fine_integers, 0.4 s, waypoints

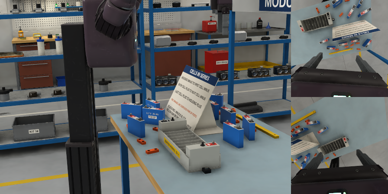R 473 -139 515, 0 0 -100, 0 -100 0, 110. L 497 249 571, 0 0 -100, 0 100 0, 110. Base. Camera 260 -1615 638, -5 97 -24, 100 5 -3
47288,-13851,51499,31394,-5,-73,11000,49680,24912,57103,-10,-31382,28,11000,0,0,0

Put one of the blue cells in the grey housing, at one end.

47076,-14060,51594,31402,-5,-56,11000,49460,24696,57269,-8,-31394,18,11000,2690,555,-1598
